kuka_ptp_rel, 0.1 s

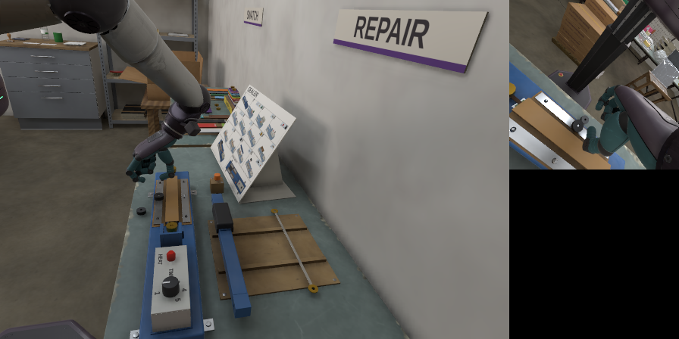R joints 19 81 52 84 132 -82 38, 437 91 108, 0 -1 -100, -99 -15 0, 20, tips 17 23 107, 17 71 107, 6 44 74, -10 40 66, -22 39 60. Torso joints 848. Base. Camera 497 -621 511, 25 86 -45, 97 -24 8

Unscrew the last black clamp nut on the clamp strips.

PTP_REL {A1 2.49, A2 0.64, A3 -0.13, A4 0.33, A5 2.41, A6 4.09, A7 5.07}
GRIP(19.9)
